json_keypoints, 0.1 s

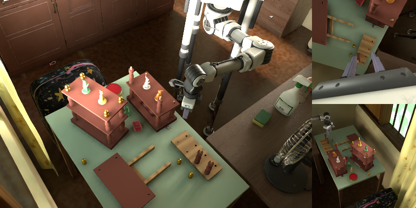R 784 4 299, 0 -1 -100, -100 -3 0, 42. Base. Camera 1531 67 1276, -59 -16 -79, -33 94 5
{"arm": {"points": [783.9, 5.2, 419.4, 814.7, 4.7, 299.4, 752.9, 3.1, 299.5]}, "base": [0.0, 0.0, 0.000]}

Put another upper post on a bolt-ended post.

{"arm": {"points": [814.5, 57.6, 408.9, 845.1, 60.7, 288.8, 783.8, 51.8, 288.9]}, "base": [-0.1, -0.2, 0.000]}
